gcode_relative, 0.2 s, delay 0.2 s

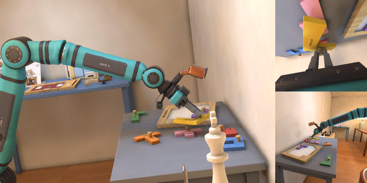R 957 -78 90, 69 -8 -72, 12 99 0, 17. Camera 839 -1737 551, -6 98 -20, 99 3 -14

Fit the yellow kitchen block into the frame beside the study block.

G91 G1 X-0.4 Y22.1 Z-0.1 A0.0 B0.0 C-8.4 S0.3
